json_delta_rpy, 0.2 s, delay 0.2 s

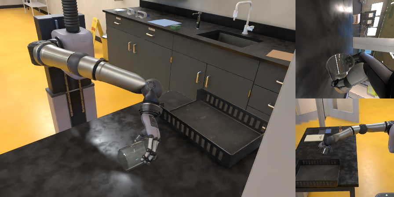R 696 -83 42, -7 -61 -79, 99 -11 -1, 66, tips 13 3 105, 17 84 106, 4 80 105, -10 78 102. Camera 1108 -398 533, -67 55 -50, 62 79 3

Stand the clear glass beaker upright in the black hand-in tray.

{"arm": {"position": {"x": -0.2, "y": -0.3, "z": 31.3}, "rotation": {"roll": 6.6, "pitch": -0.7, "yaw": 0.0}, "grip": 0.64}}
